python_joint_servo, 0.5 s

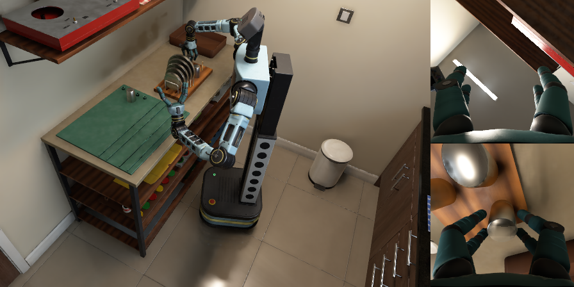R joints 56 86 -68 79 -90 77 -143, 405 -576 931, 0 0 -100, 71 -70 0, 48, tips 19 -33 131, 19 32 131, -19 32 131, -19 -32 131. L joints 16 51 -49 112 37 69 -71, 412 133 1190, 23 -45 86, 90 43 -2, 112, tips 19 66 131, 19 -66 131, -19 -66 131, -19 66 131. Torso joints 748. Base. Camera 216 1387 2128, -2 -70 -72, -99 -6 10
right.servo_j([0.971, 1.506, -1.192, 1.384, -1.569, 1.344, -2.496])
right.gripper.move(0.048)
right.move_thumb(0.019, -0.033, 0.131)
right.move_index(0.019, 0.032, 0.131)
right.move_middle(-0.019, 0.032, 0.131)
right.move_ring(-0.019, -0.032, 0.131)
left.servo_j([0.276, 0.893, -0.847, 1.948, 0.640, 1.197, -1.244])
left.gripper.move(0.112)
left.move_thumb(0.019, 0.066, 0.131)
left.move_index(0.019, -0.066, 0.131)
left.move_middle(-0.019, -0.066, 0.131)
left.move_ring(-0.019, 0.066, 0.131)
torso.move(0.748)
base.move(0.000, 0.000, 0.000)

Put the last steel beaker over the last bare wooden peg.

right.servo_j([1.019, 1.535, -1.142, 1.417, -1.574, 1.443, -2.489])
right.gripper.move(0.051)
right.move_index(0.019, 0.033, 0.131)
right.move_middle(-0.019, 0.033, 0.131)
right.move_ring(-0.019, -0.033, 0.131)
